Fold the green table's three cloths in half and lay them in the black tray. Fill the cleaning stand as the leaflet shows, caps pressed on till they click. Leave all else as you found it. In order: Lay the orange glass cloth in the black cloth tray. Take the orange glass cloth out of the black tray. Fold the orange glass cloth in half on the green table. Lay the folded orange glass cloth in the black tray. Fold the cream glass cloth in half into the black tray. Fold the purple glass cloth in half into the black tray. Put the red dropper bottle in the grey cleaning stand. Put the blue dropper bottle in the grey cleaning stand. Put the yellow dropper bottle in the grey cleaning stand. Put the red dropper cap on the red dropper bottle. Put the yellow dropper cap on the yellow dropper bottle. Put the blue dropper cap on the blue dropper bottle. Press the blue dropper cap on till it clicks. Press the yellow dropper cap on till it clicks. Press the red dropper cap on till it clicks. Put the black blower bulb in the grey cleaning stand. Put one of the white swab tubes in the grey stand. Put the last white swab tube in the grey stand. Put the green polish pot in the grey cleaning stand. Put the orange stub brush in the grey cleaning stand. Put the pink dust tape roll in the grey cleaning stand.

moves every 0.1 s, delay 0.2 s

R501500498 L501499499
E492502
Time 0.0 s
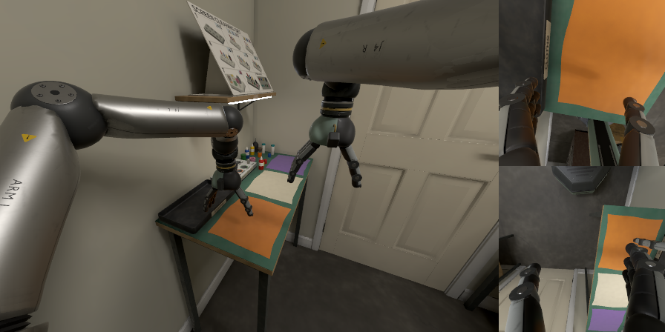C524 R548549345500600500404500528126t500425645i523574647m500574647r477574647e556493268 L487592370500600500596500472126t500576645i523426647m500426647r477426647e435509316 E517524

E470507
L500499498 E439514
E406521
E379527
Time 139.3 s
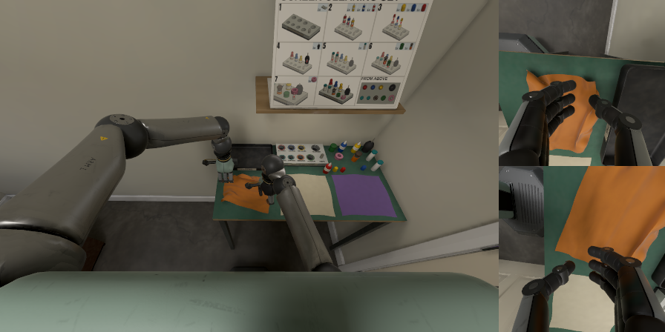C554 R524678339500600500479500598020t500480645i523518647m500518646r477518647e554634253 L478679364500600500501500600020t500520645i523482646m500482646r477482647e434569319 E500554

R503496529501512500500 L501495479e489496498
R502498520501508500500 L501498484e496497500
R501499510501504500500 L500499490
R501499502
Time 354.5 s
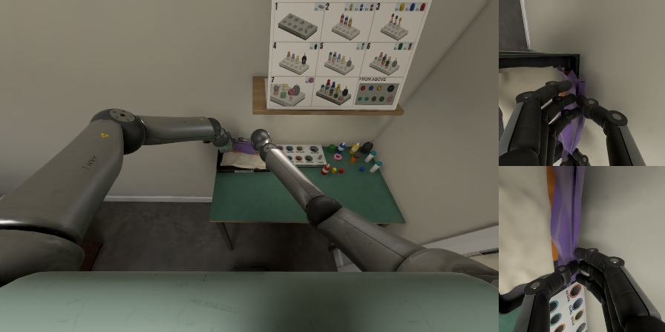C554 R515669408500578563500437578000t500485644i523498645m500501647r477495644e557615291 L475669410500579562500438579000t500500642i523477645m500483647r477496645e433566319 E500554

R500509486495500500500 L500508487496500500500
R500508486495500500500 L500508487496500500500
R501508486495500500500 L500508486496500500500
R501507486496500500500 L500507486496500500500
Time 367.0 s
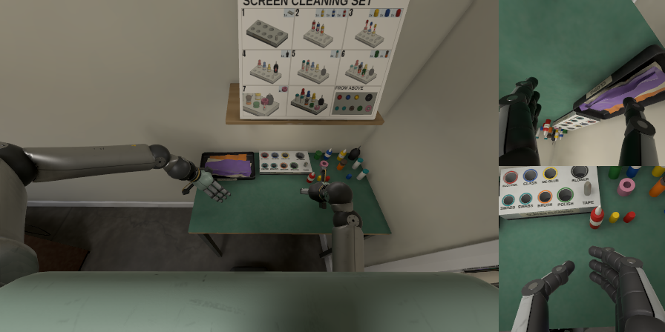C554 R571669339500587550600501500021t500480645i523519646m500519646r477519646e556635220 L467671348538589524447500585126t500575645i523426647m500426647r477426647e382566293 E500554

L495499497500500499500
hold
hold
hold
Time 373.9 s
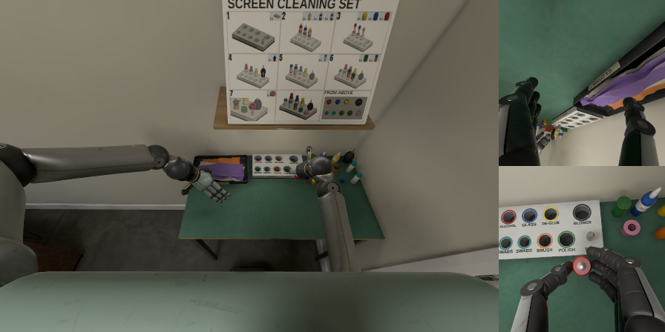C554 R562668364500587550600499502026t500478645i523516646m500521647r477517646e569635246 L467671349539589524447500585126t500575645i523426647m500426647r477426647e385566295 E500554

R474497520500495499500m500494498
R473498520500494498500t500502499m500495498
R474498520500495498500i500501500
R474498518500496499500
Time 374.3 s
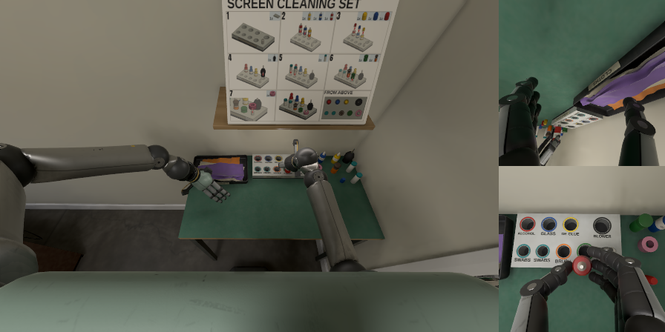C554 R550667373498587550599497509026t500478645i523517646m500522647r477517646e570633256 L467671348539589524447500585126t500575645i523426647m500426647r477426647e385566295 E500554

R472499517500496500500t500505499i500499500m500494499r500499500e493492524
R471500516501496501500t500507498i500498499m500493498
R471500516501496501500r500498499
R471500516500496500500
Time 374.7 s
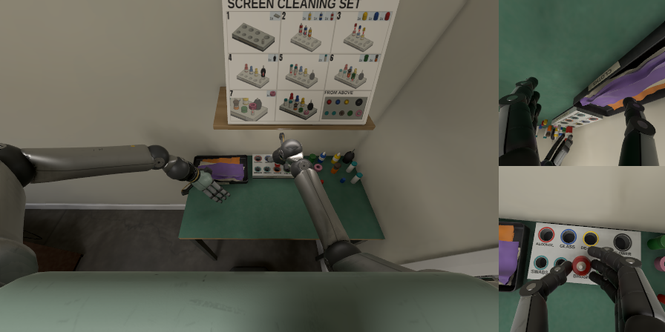C554 R538667382497587549598495516026t500477645i523518646m500521647r477518646e568630267 L467671348539589524447500585126t500575645i523426647m500426647r477426647e385566295 E500554

R472500516500496500500t500505499m500493498
R474501515500496500500t500504499
R478502514500496500500r500501500
R481505512
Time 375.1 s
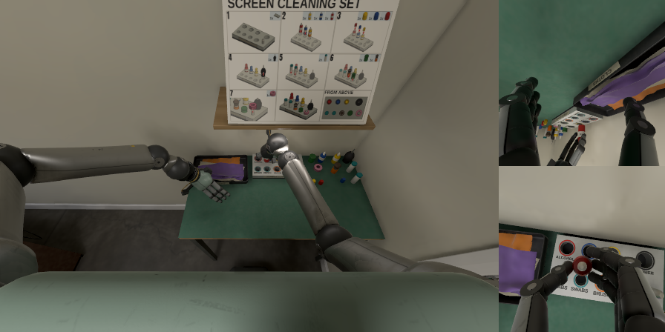C554 R524667389493587549597495522025t500479645i523516645m500522647r477516645e562626276 L467671348539589524447500585126t500575645i523426647m500426647r477426647e385566295 E500554

R487507509501499501500i500501500
R492508506
R497507503
hold
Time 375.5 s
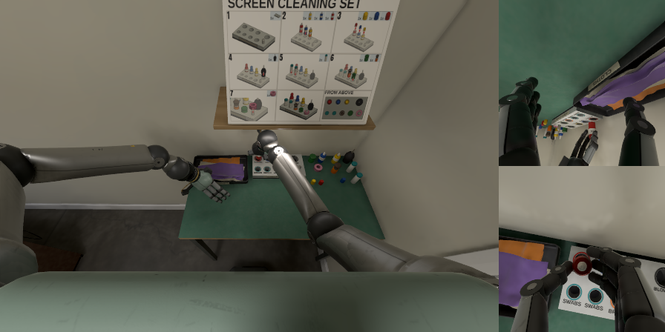C554 R516670395491587549596495526025t500478645i523516645m500522647r477516645e557622283 L467671348539589524447500585126t500575645i523426647m500426647r477426647e386566295 E500554

Rt500505499i500499500m500492498
Rr500499500
hold
hold
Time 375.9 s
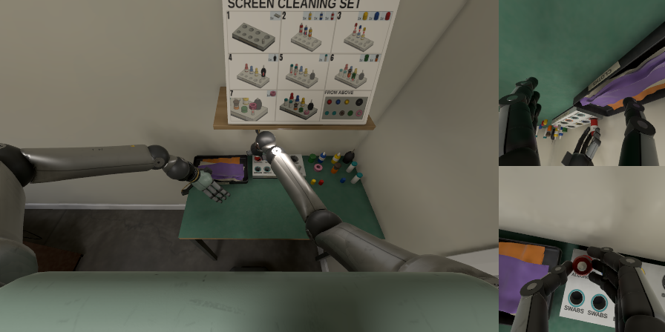C554 R514672396491587549596495526025t500478645i523516646m500522647r477517645e556621284 L467671348539589524447500585126t500575645i523426647m500426647r477426647e385566295 E500554

Rt500504499m500493498
Rt500503499i500501500r500501500
Rm500494498
Rr500502501
Ri500501501
Rm500493498r500500501
Rt500504499r500499500
Rm500494499
R502499499500500501500t500503499
R504500499500500502500r500501500
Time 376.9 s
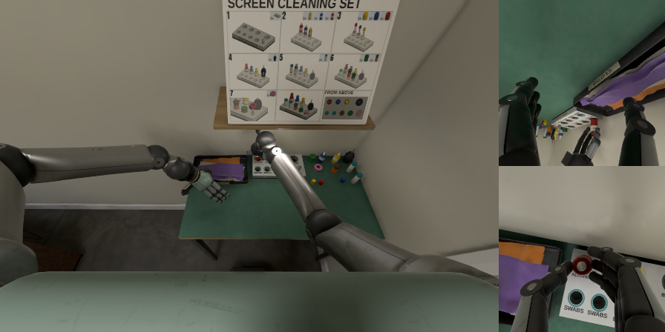C554 R514672396491587549596495526026t500478645i523517646m500521647r477517646e556621284 L467671348539589524447500585126t500575645i523426647m500426647r477426647e385566295 E500554

R504501499500500502500m500495499
R503501499500500502500t500502500
R502500499i500501500
hold
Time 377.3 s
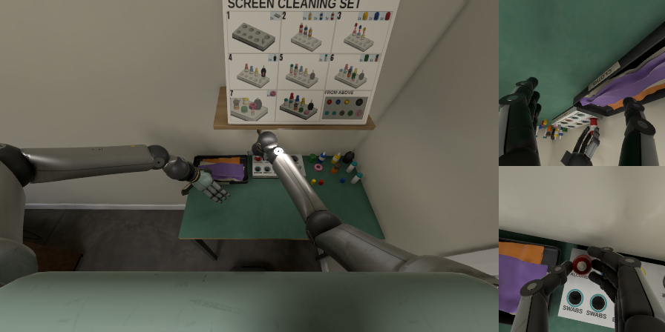C554 R515672396489587549596497526026t500478645i523517646m500522647r477517646e556621283 L467671348539589524447500585126t500575645i523426647m500426647r477426647e385566295 E500554

Rm500496499
Rt500502499r500501500
hold
hold
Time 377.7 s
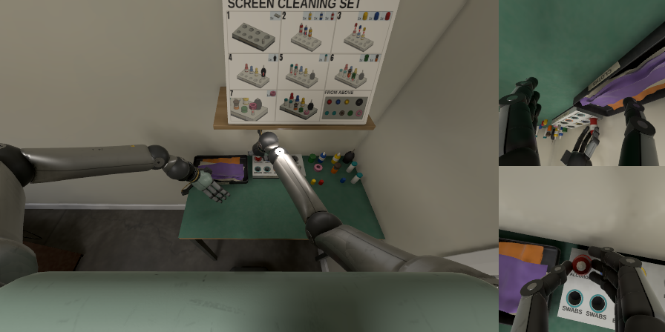C554 R516673396488587549596498526026t500477646i523518646m500521648r477518646e556621283 L467671348539589524447500585126t500575645i523426647m500426647r477426647e385566295 E500554

hold
R501500499t500504499i500499500m500495499r500499500
R501501499t500505499
R501502499m500494498
R501503499r500499500
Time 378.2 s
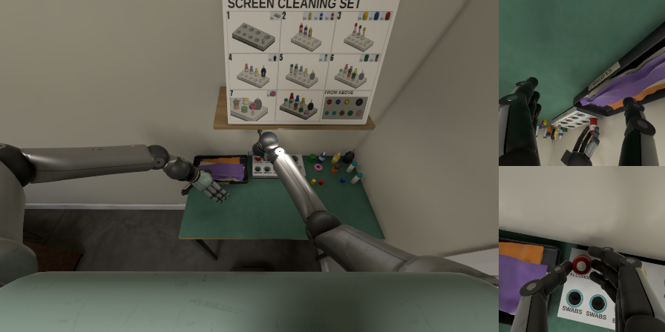C554 R516673396489586549596498526026t500477645i523518646m500521648r477519646e556621283 L467671348539589524447500585126t500575645i523426647m500426647r477426647e385566295 E500554

R501503499t500503499m500495498
R501504499
R501505499t500502500r500501500
R501506498i500501500m500496499
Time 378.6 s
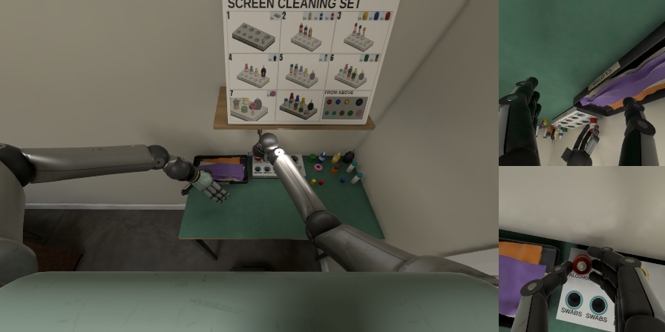C554 R516675396489587549596498526026t500478645i523517646m500521647r477517646e556621283 L467671348539589524447500585126t500575645i523426647m500426647r477426647e385566295 E500554

R501506498
R501505498t500502499
R501503499
hold
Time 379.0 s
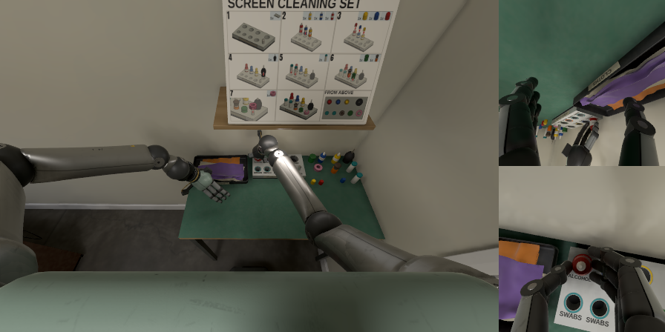C554 R516678396489587549596498526026t500477646i523518646m500521647r477518646e556621283 L467671348539589524447500585126t500575645i523426647m500426647r477426647e385566295 E500554

hold
Rt500504499i500499500m500495499r500499500
Rt500505499m500494499
Ri500498499m500494498
hold
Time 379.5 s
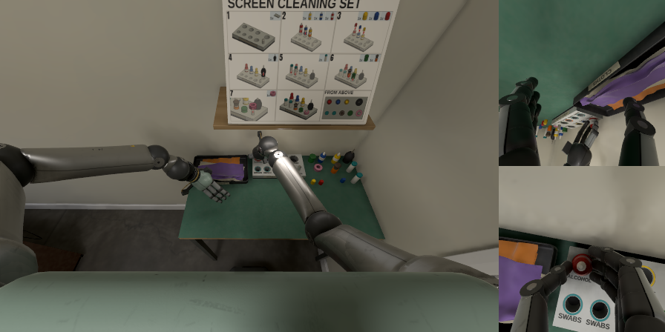C554 R516679396489586549596498526026t500477645i523518647m500521647r477518646e556621283 L467671348539589524447500585126t500575645i523426647m500426647r477426647e385566295 E500554

Rt500503499i500499500m500496499
Rt500501500i500501501m500499500
Rt500499500m500500501r500501500
Ri500502500m500501500
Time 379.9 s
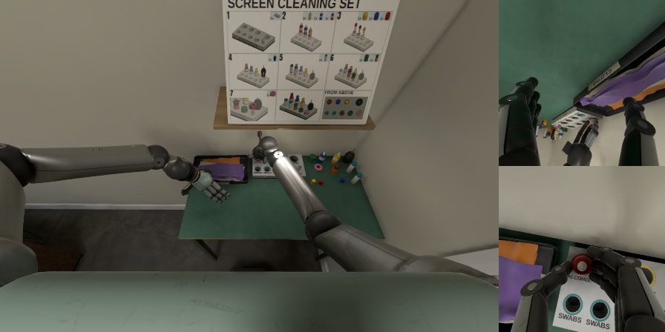C554 R516679396489586549596498526026t500478645i523517646m500522647r477517646e556621283 L467671348539589524447500585126t500575645i523426647m500426647r477426647e385566295 E500554

Rt500498500i500502500r500502500
Ri500502500m500501499r500502500
Rt500496500i500504500m500503500r500504500
Rt500494500i500508500m500506500r500508500
Rm500504500
Rm500502499
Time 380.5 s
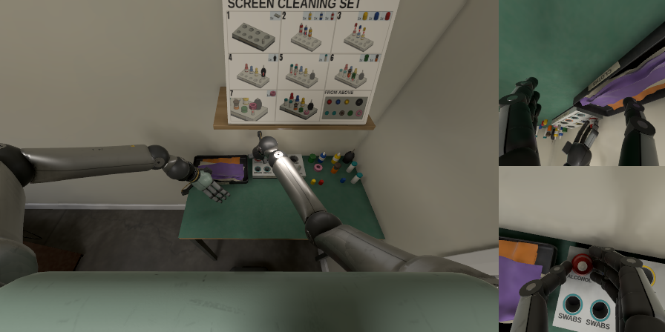C554 R516679396489587549596498526031t500476645i523520647m500524647r477520646e556621283 L467671348539589524447500585126t500575645i523426647m500426647r477426647e385566295 E500554

Ri500503500
Rr500501500
Rr500501500
hold
hold
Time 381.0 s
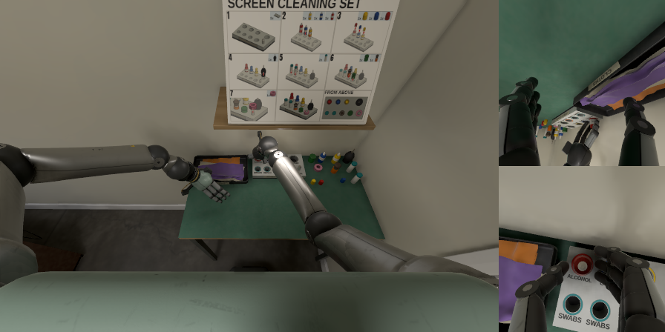C554 R516679396489586549596498526039t500471645i523528647m500528647r477527646e556621283 L467671348539589524447500585126t500575645i523426647m500426647r477426647e385566295 E500554

hold
R501498499
R501495497e504499502
R502492496
R503490495
R502490495
R501494497
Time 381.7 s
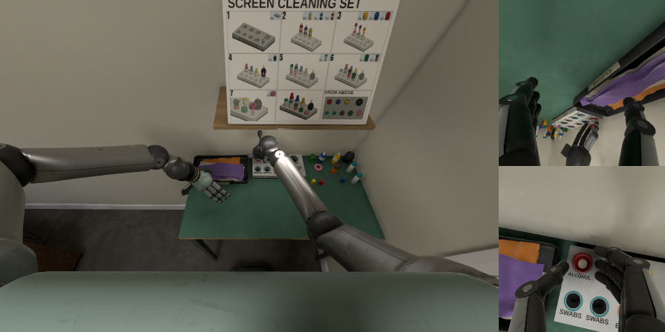C554 R516676395489586549596498526039t500471645i523528647m500528647r477527646e557622283 L467671348539589524447500585126t500575645i523426647m500426647r477426647e385566295 E500554

hold
hold
R503493491501502501500
R505486481502504502500
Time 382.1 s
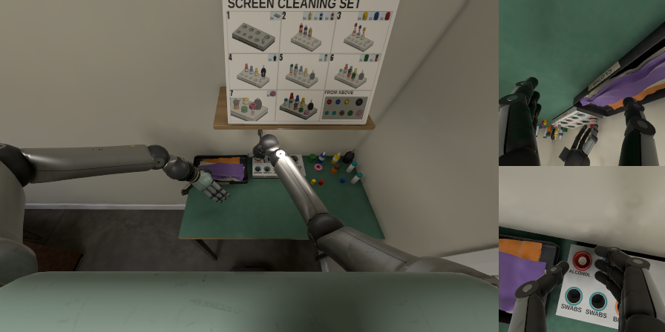C554 R516675395489586549596498526039t500471645i523528647m500528647r477527646e558622282 L467671348539589524447500585126t500575645i523426647m500426647r477426647e385566295 E500554

R508484476503507502500
R513485476504510502500
R522491481502512501500
R531497486500514500500
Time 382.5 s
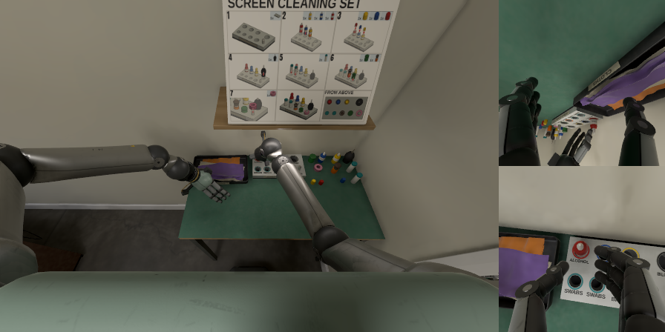C554 R519669387491584553598500518039t500471645i523528647m500528647r477527646e561627274 L467671348539589524447500585126t500575645i523426647m500426647r477426647e385566295 E500554

R538499491500515500500
R542499495500515500500
R542498499500515500500
R540498502500515499500
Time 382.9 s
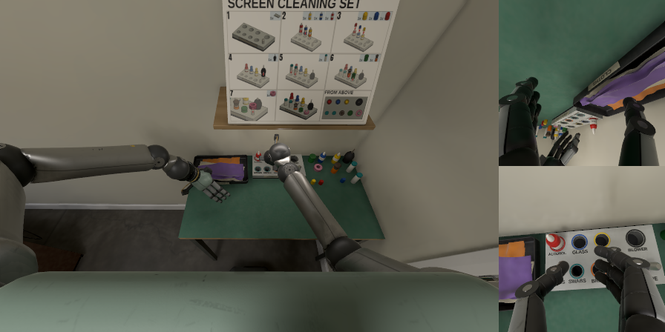C554 R533668382502584554600500497039t500471645i523528647m500528647r477527646e569629268 L467671348539589524447500585126t500575645i523426647m500426647r477426647e385566295 E500554

R539499503500514499500e516495507
R537499505500513500500e514495507
R538498506500513500500e511495507
R538498505500513500500
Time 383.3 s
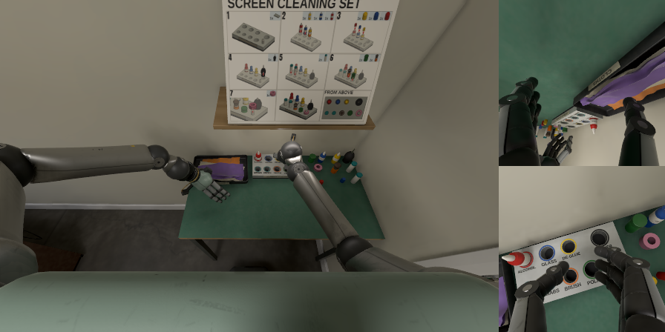C554 R551667383514584553597500475039t500471645i523528647m500528647r477527646e576629269 L467671348539589524447500585126t500575645i523426647m500426647r477426647e385566295 E500554

R538499505500513500500
R538499506500513499500
R539498507500513500500
R539498507500512500500
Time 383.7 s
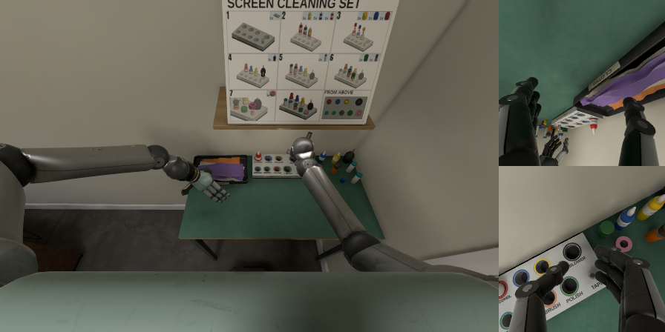C554 R568667386523584549590500456039t500471645i523528647m500528647r477527646e581627271 L467671348539589524447500585126t500575645i523426647m500426647r477426647e385566295 E500554

R540498509499512500500
R540499511499512501500
R537498513499512501500
R531500512499512501500
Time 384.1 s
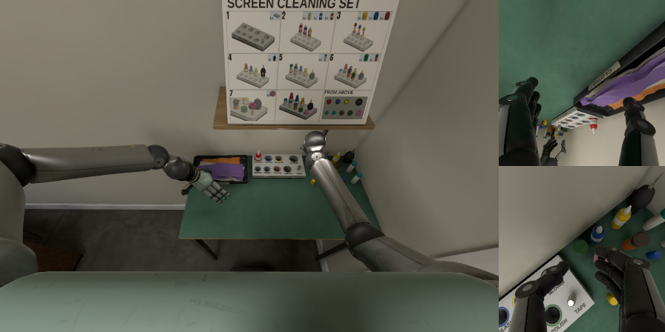C554 R585667390532585543580500440039t500471645i523528647m500528647r477527646e583624276 L467671348539589524447500585126t500575645i523426647m500426647r477426647e385566295 E500554

R523507510499508500500
R515515508
R509517506
R505514503e498496506
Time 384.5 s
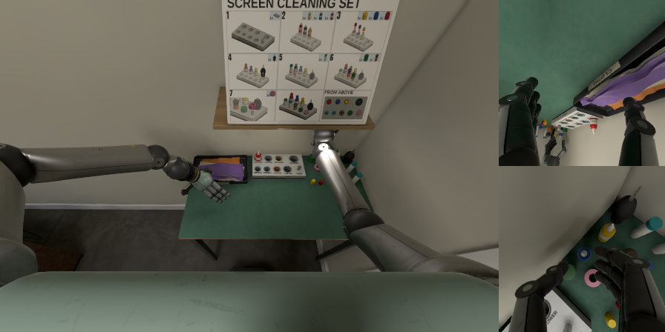C554 R598670395536586536571500430039t500471645i523528647m500528647r477527646e582619284 L467671348539589524447500585126t500575645i523426647m500426647r477426647e385566295 E500554

R502508501
hold
hold
hold
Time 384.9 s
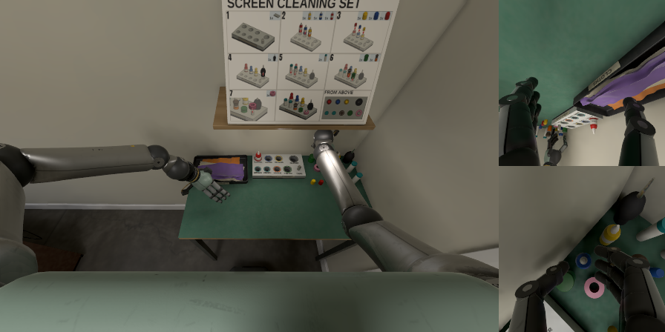C554 R599675397537586536571500430039t500471645i523528647m500528647r477527646e581618286 L467671348539589524447500585126t500575645i523426647m500426647r477426647e385566295 E500554

hold
R501501499
R503504499
R503506499
R503507500
R503507500
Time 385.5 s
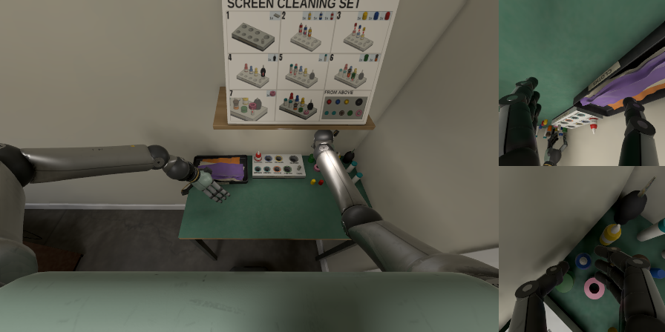C554 R600676397537586536571500430039t500471645i523528647m500528647r477527646e581618286 L467671348539589524447500585126t500575645i523426647m500426647r477426647e385566295 E500554

R502506500
R501504500
R501502500
hold
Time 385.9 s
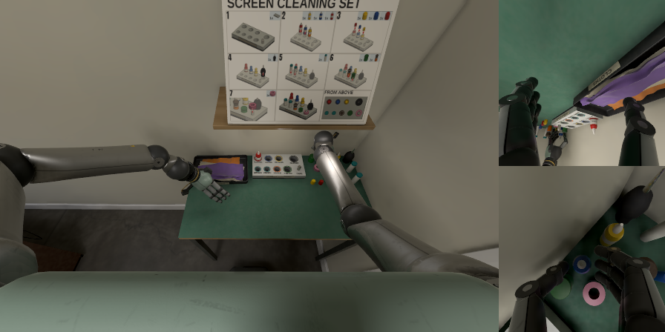C554 R601680398537586536571500430039t500471645i523528647m500528647r477527646e580617287 L467671348539589524447500585126t500575645i523426647m500426647r477426647e385566295 E500554

hold
hold
R501499499t500504500i500496500m500497500r500497500
R502500500t500506500i500495500m500495500r500495500
Ri500495500m500495500
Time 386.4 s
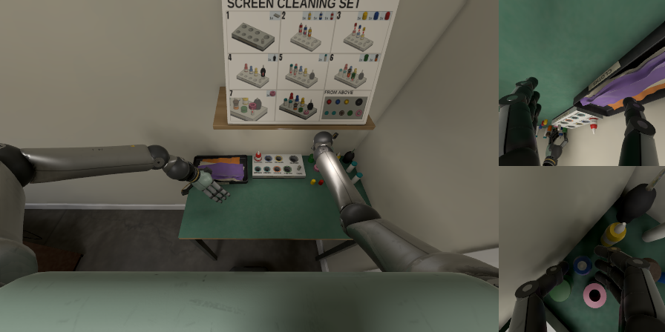C554 R601680398537586536571500430039t500471645i523528647m500528647r477527646e580617287 L467671348539589524447500585126t500575645i523426647m500426647r477426647e385566295 E500554

Rt500506500i500495500m500495500r500495500
Ri500496500m500495500r500495500
Rt500507498i500497499m500497499r500497499
Rt500512495i500495498m500494498r500495498
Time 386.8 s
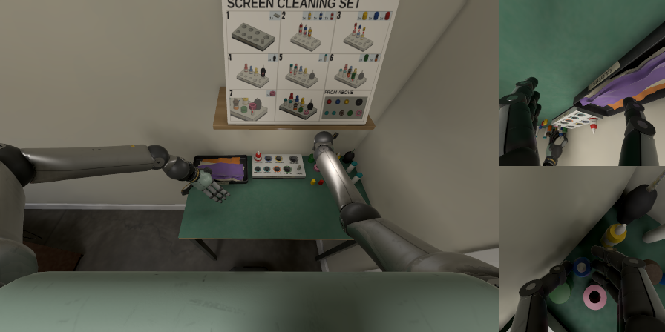C554 R601681398537586536571500430028t500477645i523522647m500523647r477522646e579617288 L467671348539589524447500585126t500575645i523426647m500426647r477426647e385566295 E500554

Rt500515494i500494498m500492497r500495498
Rt500510496i500496499r500497499
Ri500497500m500488497r500498500
Rt500507498m500486496r500498500
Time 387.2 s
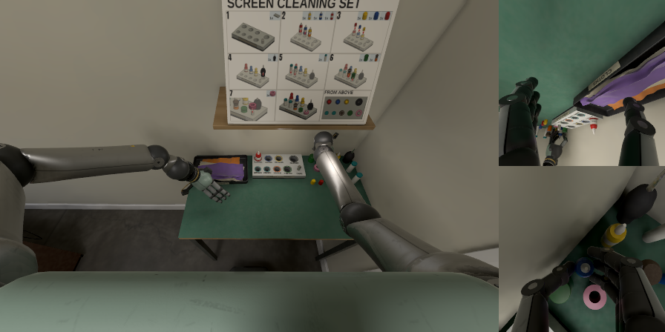C554 R602681398537586536571500430024t500482643i523516645m500525647r477517645e579617288 L467671348539589524447500585126t500575645i523426647m500426647r477426647e385566295 E500554

Rt500506499m500487497
R500497499t500505499i500501500m500489498
R500490498t500505499m500492498r500499500
R500481497t500504498i500502500r500501500
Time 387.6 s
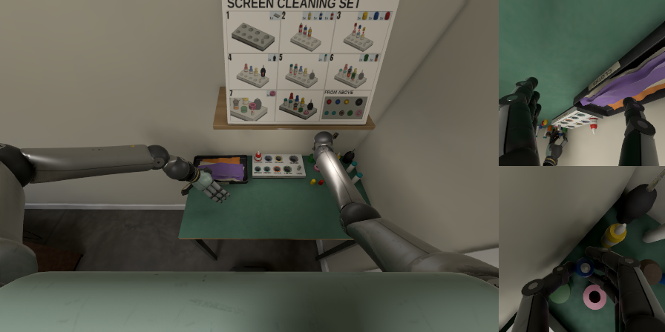C554 R601681398537586536571500430025t500482644i523514645m500524647r477516645e579617288 L467671348539589524447500585126t500575645i523426647m500426647r477426647e385566295 E500554

R495472494501497500500t500503499i500502501m500493498r500502501
R489468491501493499500t500501500i500502501m500494499r500503501
R482478491501489499500m500493498
R476488493501486500500t500503500m500492498r500501500
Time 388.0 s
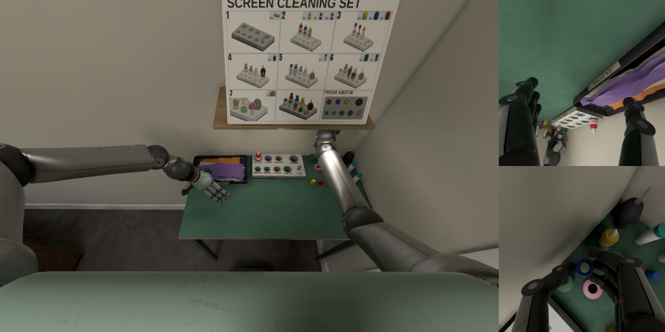C554 R600671397535585538573500432025t500481644i523516645m500524647r477517645e581618285 L467671348539589524447500585126t500575645i523426647m500426647r477426647e385566295 E500554

R470496494500484500500t500503499
R466498495500482500500m500494499e493508489
R463499496500482500500t500503499m500495499e491507490
R462499495500482500500i500501500e488507492
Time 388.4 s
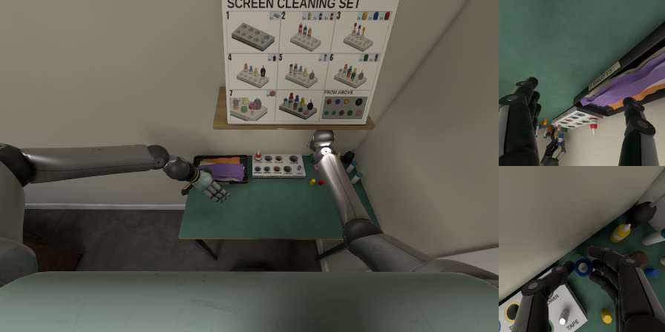C554 R588667394527585546586500450026t500479645i523517646m500523647r477518646e581623278 L467671348539589524447500585126t500575645i523426647m500426647r477426647e385566295 E500554

R462499495500482501500t500502499e486506493
R462500496500482501500r500501500
R464499497500483499500
R464500498499483499500t500504499m500493498
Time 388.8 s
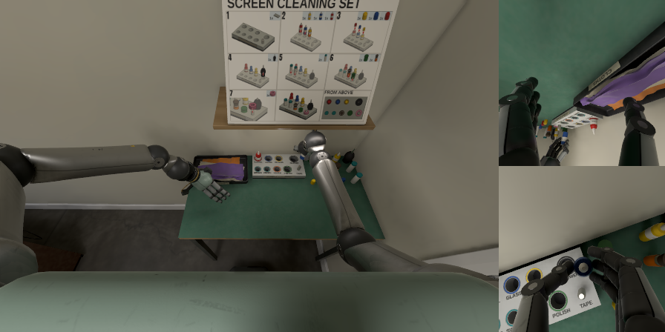C554 R571667393513585552597500475026t500479645i523518646m500523647r477518646e577626273 L467671348539589524447500585126t500575645i523426647m500426647r477426647e385566295 E500554

R464500499499482499500t500505499i500499500r500499500
R464499500500482499500t500506499m500493498
R466499501500482498500r500498500
R466500502499483498500r500499500
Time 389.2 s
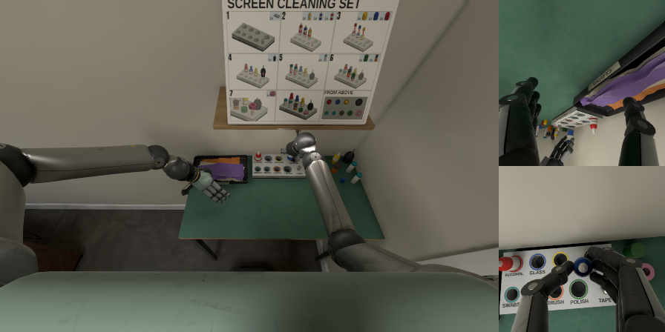C554 R555667392501585553600497502026t500479645i523518646m500523647r477518646e571627272 L467671348539589524447500585126t500575645i523426647m500426647r477426647e385566295 E500554

R466500504499483499500t500504499m500494498
R467500505499483499500t500502499i500501500m500495498r500501500
R472504504500486499500
R477507505500490500500m500496499r500502500e495493513
